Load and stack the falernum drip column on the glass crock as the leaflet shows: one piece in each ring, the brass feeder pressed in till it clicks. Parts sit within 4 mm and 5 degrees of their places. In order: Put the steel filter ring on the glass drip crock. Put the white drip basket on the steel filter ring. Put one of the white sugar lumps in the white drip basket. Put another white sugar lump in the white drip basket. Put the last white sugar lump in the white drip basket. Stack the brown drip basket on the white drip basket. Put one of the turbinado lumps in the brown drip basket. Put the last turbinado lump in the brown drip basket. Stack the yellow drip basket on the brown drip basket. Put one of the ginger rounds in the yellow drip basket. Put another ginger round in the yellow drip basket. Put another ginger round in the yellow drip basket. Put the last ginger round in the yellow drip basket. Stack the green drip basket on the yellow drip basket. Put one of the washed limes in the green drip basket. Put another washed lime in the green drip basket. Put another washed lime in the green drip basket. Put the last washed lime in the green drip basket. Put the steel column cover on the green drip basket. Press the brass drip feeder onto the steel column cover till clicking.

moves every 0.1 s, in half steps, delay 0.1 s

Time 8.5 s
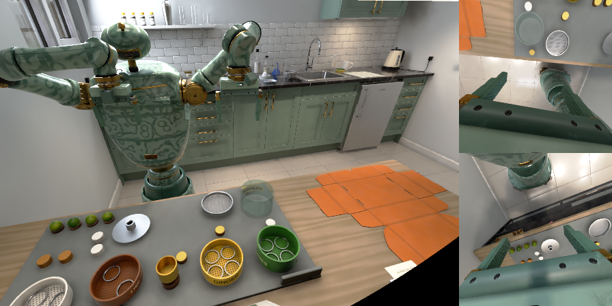C531 R404568415499600500599501510110e334520404 L505563407500600500401500488110e517504479

hold
R499494501 L499494501
R500482503e498476510 L500480503e496480504
R500466503e496454520 L498464504e495464507
R500452506497500500500e496446522 L498452507497500500500e495456507
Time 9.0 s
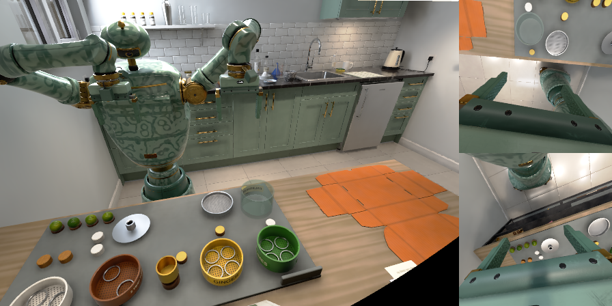C531 R404565415499600500599501510110e334518405 L505559407500600500401500488110e516503479

R498448504e498446521 L501448504e496458504
R500452500e496450520 L500452500e499462501
R500460500e498456515 L500460500e499464499
R500464500e498460513 L500464500e499462499
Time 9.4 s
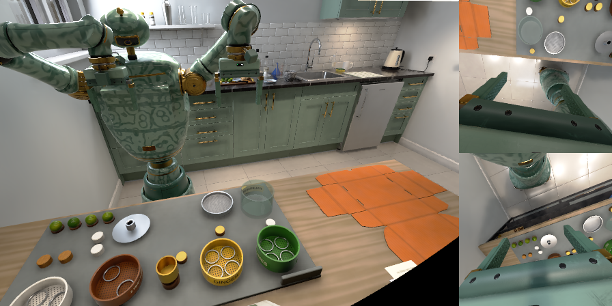C531 R404554415499600499599501510110e333506410 L505549407500600499401500489110e515493480

R500462500e498458513 L500460500e496458498
R499460501e499456514 L500458500e497460497
R500460500e498456513 L500460500e497460497
R500464497e500460511 L500466500501500499500e497460497
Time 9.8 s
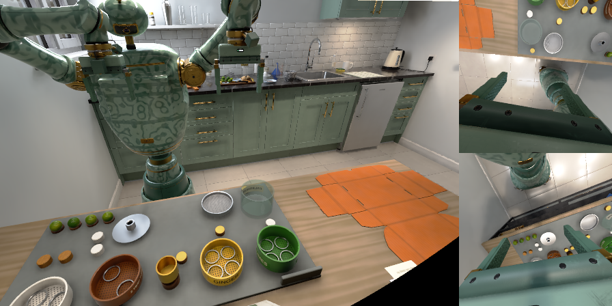C531 R404546416499600499599501510110e333496413 L505540407500600500401500488110e515484480

R499474499e498464507 L499474499e500464494
R500490500501500499500e500480503 L500490497e502482496
R500498500e501496501
hold
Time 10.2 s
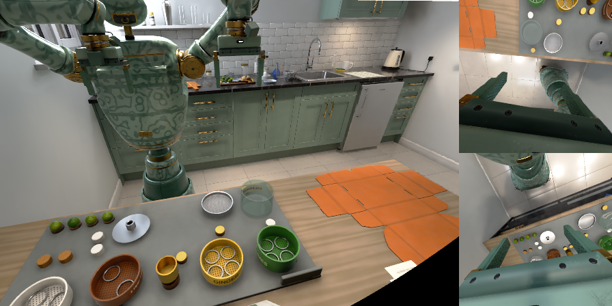C531 R404542415500600500599500510110e333489415 L505536407501600500401501489110e514477479

R500496500500500500500
hold
hold
B501502503
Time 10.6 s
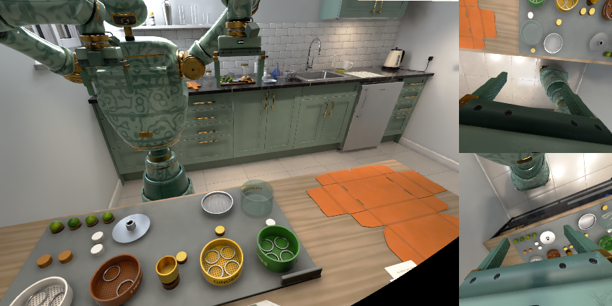C531 R404542415499600500599501510110e333489415 L505536407501600500401501489110e514478479

B504507508
B508513515
B511518521
B514523527
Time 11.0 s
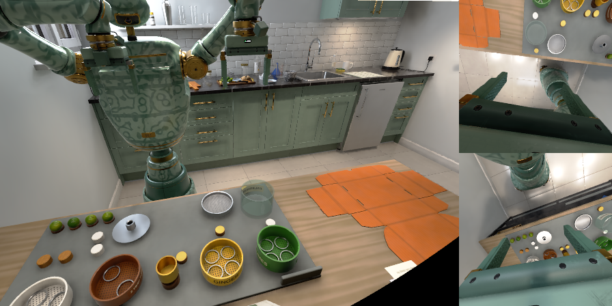C531 R411541413500600500599500514110e338489412 L512536408501600500401501485110e518478480

B517528533
B519533538
B521536542
B522539545
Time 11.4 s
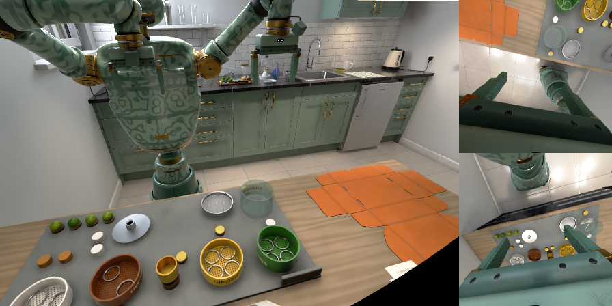C531 R435542409500600500597500524110e360489401 L536536415501600500403501475110e533478487

B524541548
B525543550
B525544552
B525544551
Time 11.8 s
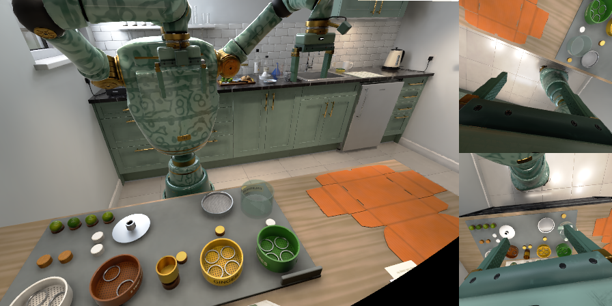C531 R468542408499600500592500539110e395489389 L567536429501600500408501460110e553478499

B524543550
B524542549
B523540546
B521537542
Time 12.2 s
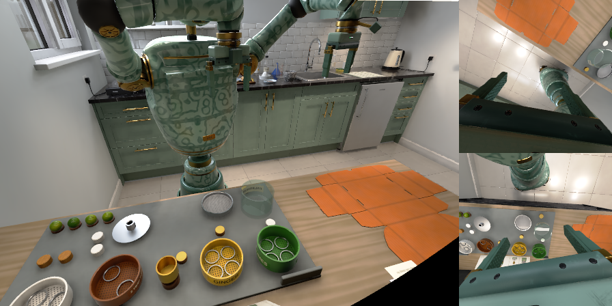C531 R502542412499600500585501552110e433489382 L597536448500600500415501447110e572478515

B519532538
L494496503500500500500 B517528533
B514524528
B511519522
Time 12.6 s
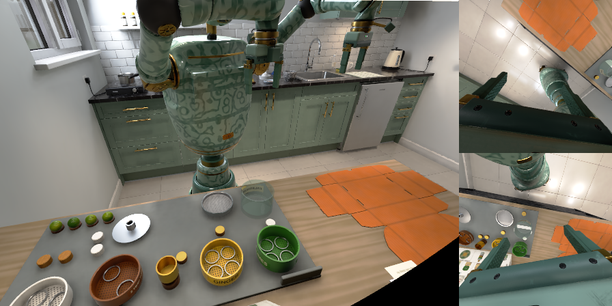C531 R527542418499600500579501562110e463489380 L617536465500600500422500438110e585478530

B508512515
L496498498 B504507508
hold
hold
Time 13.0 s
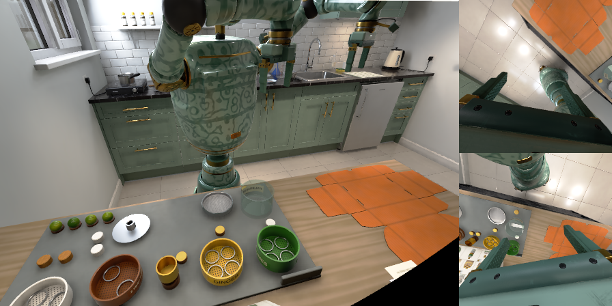C531 R535542421499600500576501565110e476489381 L623536471500600500424500434110e590478536

hold
hold
R493504490500510500460
R482510481500522500460
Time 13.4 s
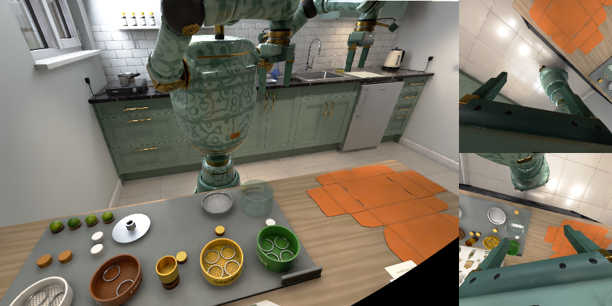C531 R535542421499600500577501564109e476489381 L623536471500600500424500435110e590478536

R473526471500530497460
R469542463501534499460
R469550460500536500460
R469556460499536501486
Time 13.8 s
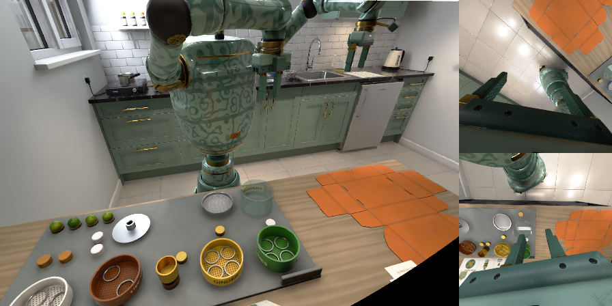C531 R529549414500600500590499544030e470493375 L623536471500600500424500435110e590478536

R468556462500534500500
R466556460500536500500
R466556460500536500500
R468558459500536500500
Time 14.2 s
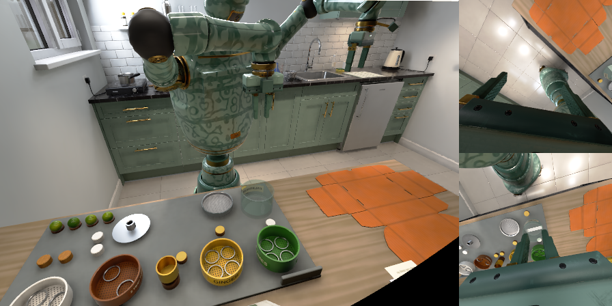C531 R522562405500600500598500517026e461501369 L623536471500600500424500435110e590478536

R468558459500536500500
R468556462500534500500
R466558460499536501500
R466556460499536501500
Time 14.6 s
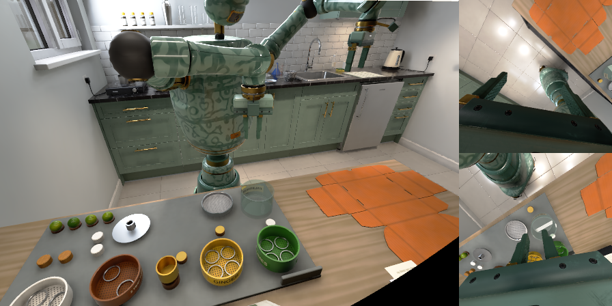C531 R514575396500600500599500490026e452510364 L623536471500600500424500435110e590478536

R466556460500536500500
R468558459500536500500
R468558459500536500500
R468558459500534500500
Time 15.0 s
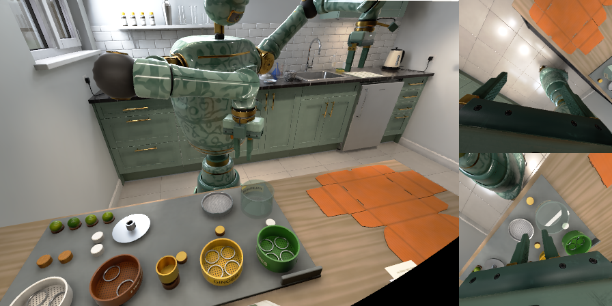C531 R507588388500600500593500463026e443518361 L623536471500600500424500435110e590478536

R466558460500534500500
R466558460499536499500
R466558460499536499500
R468556462500536500500
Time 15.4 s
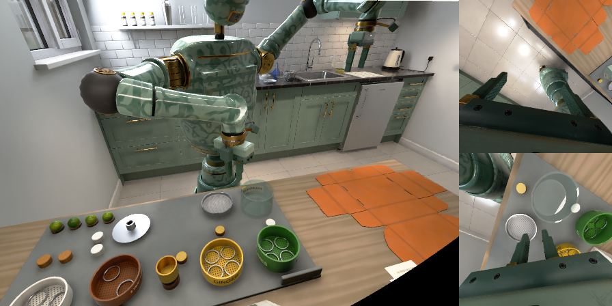C531 R500601379500600500579500439026e433526361 L623536471500600500424500435110e590478536

R473546468499530501500
R480534475499522501500
R489518488500512500500
R496504496
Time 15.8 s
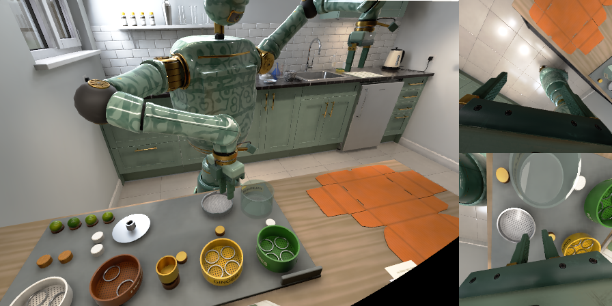C531 R494611372500600500565501424026e427532362 L623536471500600500424500435110e590478536

R500500500
hold
hold
R500498500
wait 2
R500524503
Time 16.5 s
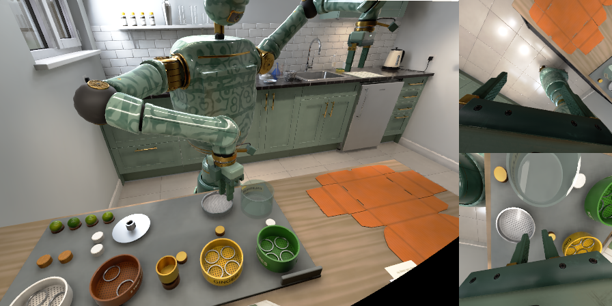C531 R494611372500600500565500424026e427532362 L623536471500600500424500435110e590478536

R498550504
R498564504
R500566506
R500554506
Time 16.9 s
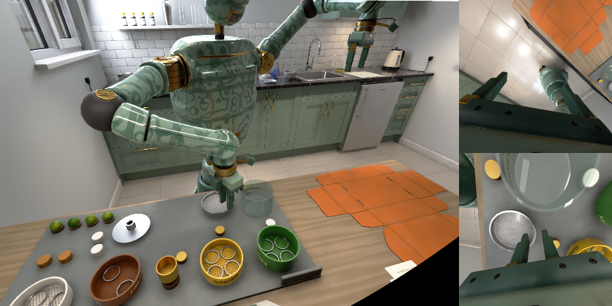C531 R494622373500600500565500424026e429537362 L623536471500600500424500435110e590478536

R499538501
R499518501
R500504500
hold
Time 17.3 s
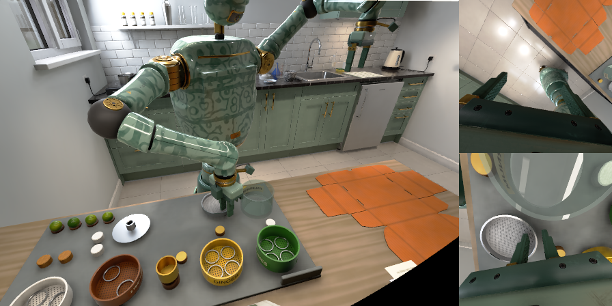C531 R494629373500600500565500424026e431542362 L623536471500600500424500435110e590478536

R500498500500500500474
hold
hold
hold
hold
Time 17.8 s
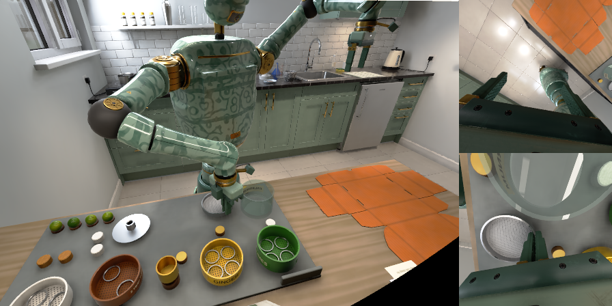C531 R494629373500600500565500424003e431542362 L623536471500600500424500435110e590478536

hold
R499476501
R499450501
R503426500
R506412500
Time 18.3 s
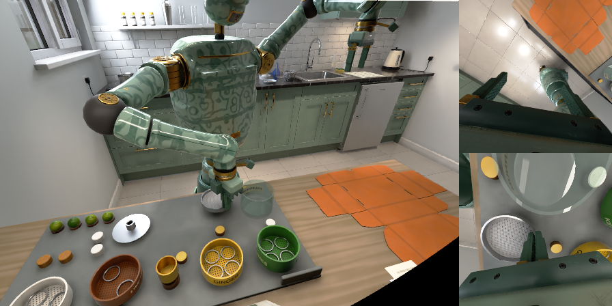C531 R494622373500600500565500424003e429539362 L623536471500600500424500435110e590478536

R516410499e500450497
R527418500
R545444499
R562474497500500500500
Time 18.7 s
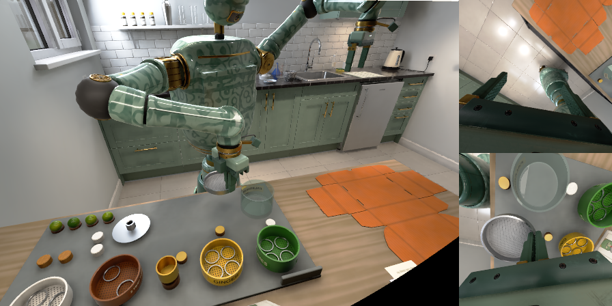C531 R499603373500600500565500424003e430529362 L623536471500600500424500435110e590478536

R577494498
R582504498
R568506497
R547504498
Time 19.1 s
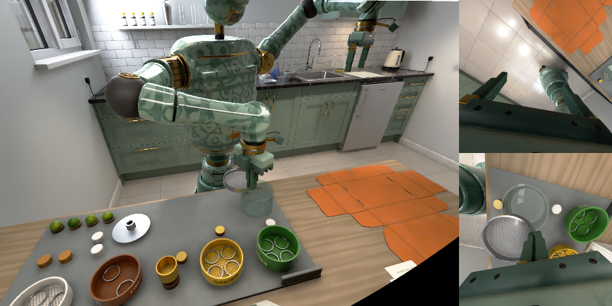C531 R515603372499600500565501424003e445528360 L623536471500600501424501435110e590478536

R524502500
hold
hold
hold
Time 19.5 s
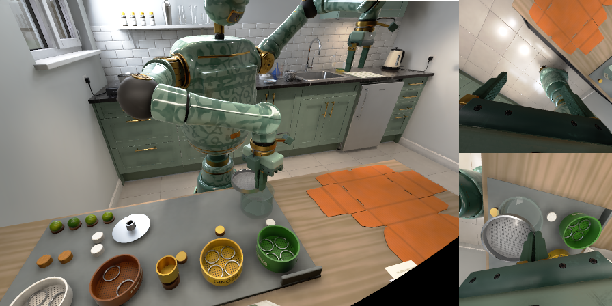C531 R520603372500600500565500424003e452529361 L623536471500600500424500435110e590478536

hold
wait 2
R514500501
R531504501
R537504502
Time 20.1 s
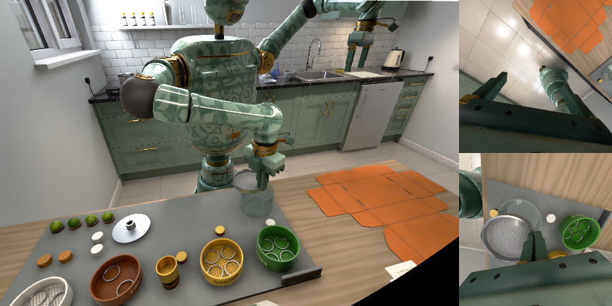C531 R522604372500600500565500424003e453529361 L623536471500600500424500435110e590478536

R533506500
R517520501
R503532500
R500530500
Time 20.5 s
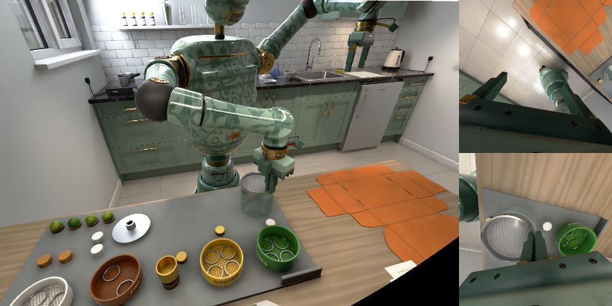C531 R528607372500600500565500424003e459531362 L623536471500600500424500435110e590478536

R500522500
R499512501
R499502501500500500515
hold
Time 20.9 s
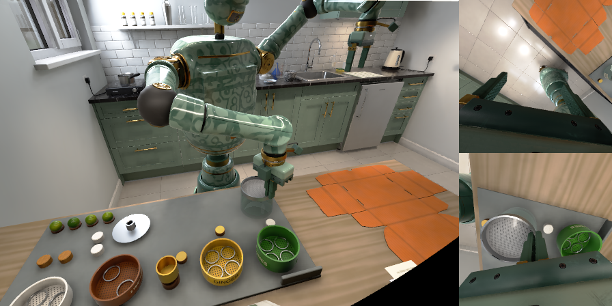C531 R528611372500600500565500424004e460534362 L623536471500600500424500435110e590478536

hold
hold
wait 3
R500482500
R496466498500500500508
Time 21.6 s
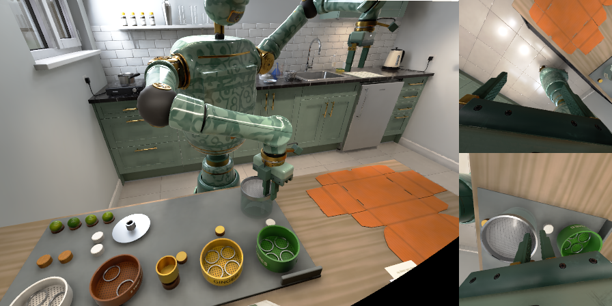C531 R528611372500600500565500424018e460534362 L623536471500600500424500435110e590478536

R478466491500502500500
R454476482500504500500
R429490473500506500500
R412500464500506500500
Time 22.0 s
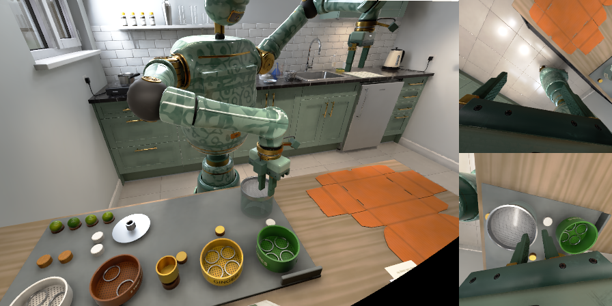C531 R523605370500600500563500423026e454530361 L623536471500600500424500435110e590478536

R404504460500506500500
R403508459500508500500
R401510460501508501500
R404508460501506501500
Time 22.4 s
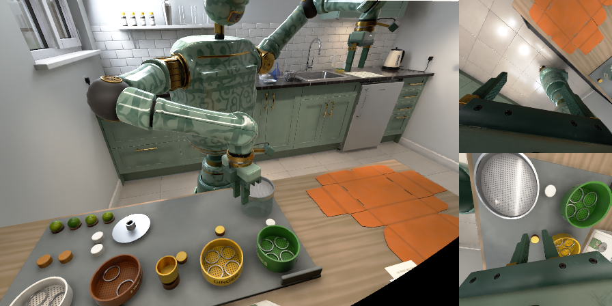C531 R502606361501600500559499419026e433530361 L623536471500600500424500435110e590478536

R404508460499506501500
R403508462499506501500
R401508460499508501500
R404508460500508500500
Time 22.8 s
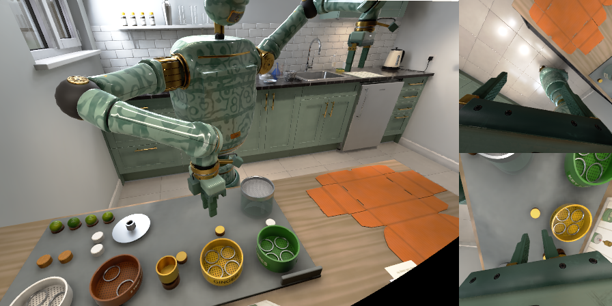C531 R481608353501600500555500417026e413531366 L623536471500600500424500435110e590478536

R403508459501506501500
R403508459500506503500
R403508462499508501500
R403508462499508501500
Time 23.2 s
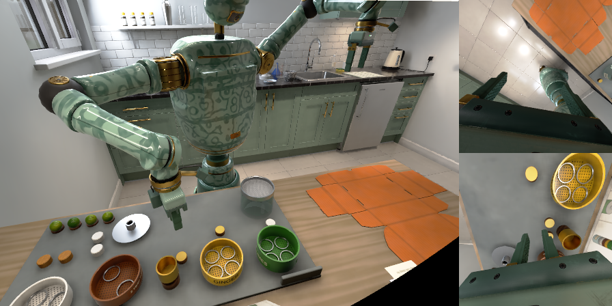C531 R459610344500600500551500414026e398532375 L623536471500600500424500435110e590478536

R404508460499506501500
R404510460500506500500
R404508460500508500500
R401508460499508501500
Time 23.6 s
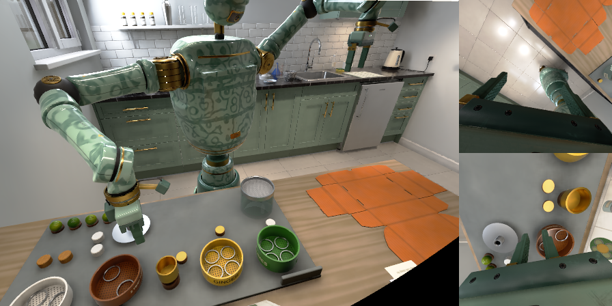C531 R438612336501600500546500411026e388533383 L623536471500600500424500435110e590478536

R403508462499508501500
R404508460500508500500
R405508462500506500500
R404508460499506501500
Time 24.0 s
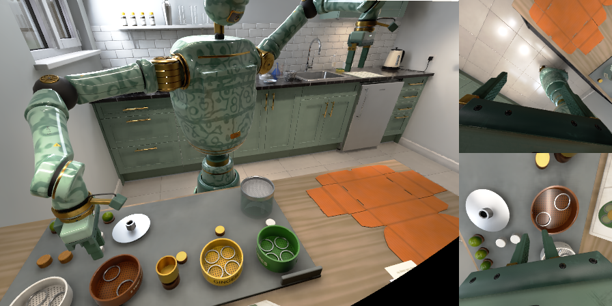C531 R416614327501600500540500409026e385533387 L623536471500600500424500435110e590478536

R405508462500506503500
R408508462499506501500
R426506470499506501500
R449504479
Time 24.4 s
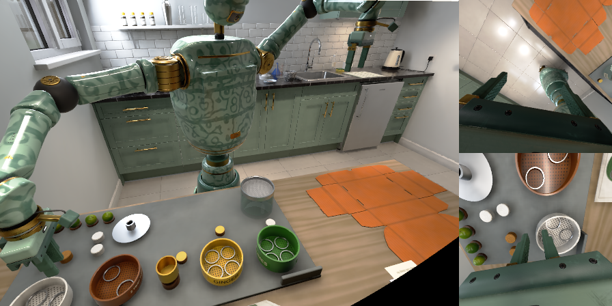C531 R395616319501600500536500407026e386533385 L623536471500600500424500435110e590478536

R475502490499502501500
R494500497
R500498500
hold
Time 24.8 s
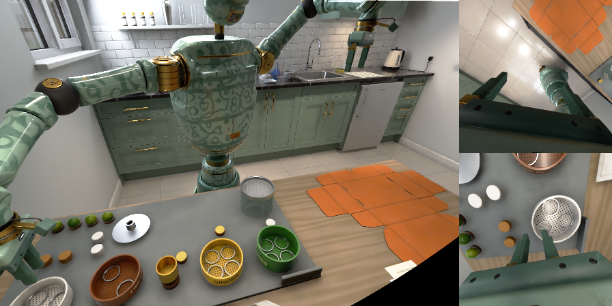C531 R388616316500600500534500406026e388534383 L623536471500600500424500435110e590478536

hold
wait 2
R504516504
R507532507501500499500
R505540506
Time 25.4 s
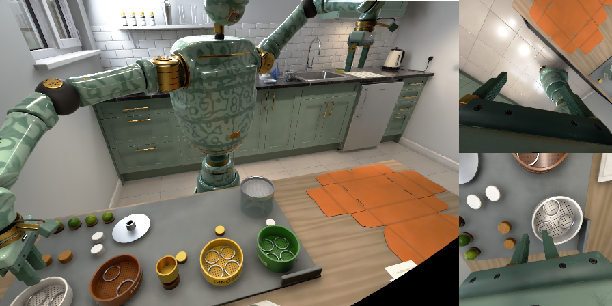C531 R388619316500600500534500406026e389534383 L623536471500600500424500435110e590478536

R504542504
R503534503
R501522501
R500512500
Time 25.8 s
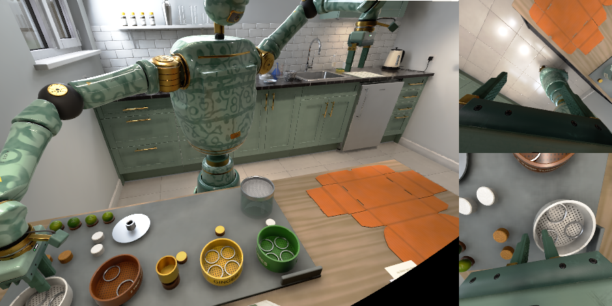C531 R389627317500600500534500406026e392536380 L623536471500600500424500435110e590478536

hold
hold
R500498500500500500474
hold
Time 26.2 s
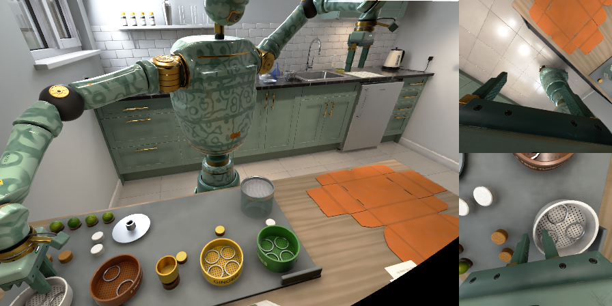C531 R389628317500600500534500406023e392537379 L623536471500600500424500435110e590478536

hold
hold
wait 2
R503472503
R510444507500502500500
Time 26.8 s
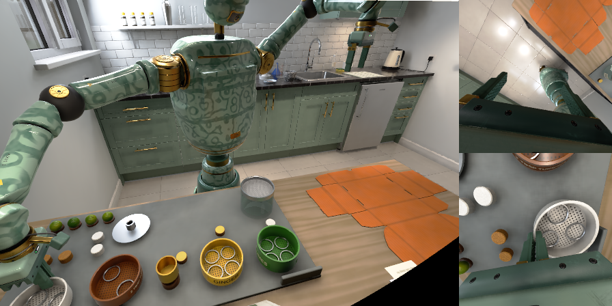C531 R389628317500600500534500406004e393537379 L623536471500600500424500435110e590478536

R530428521500506500500
R552430533500506500500
R569446543500508500500
R581468550500508500500
